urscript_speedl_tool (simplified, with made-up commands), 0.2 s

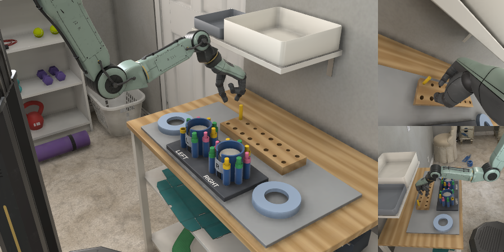R 130 695 1386, 1 100 -1, 99 0 15, 11, tips 20 35 148, 21 78 150, 8 52 88, -14 48 79. Base. Camera 857, -2 51 86, 100 4 0

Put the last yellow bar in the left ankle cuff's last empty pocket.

speedl(in_tool([0.098, 0.140, 0.025, 0.05, 0.00, -1.15]), a=5)
rq_move(230)
set_thumb([0.000, 0.000, 0.000])
set_index([0.000, 0.000, 0.000])
set_middle([0.000, 0.000, 0.000])
set_ring([0.000, 0.000, 0.000])
set_base([0.000, 0.000, 0.00])
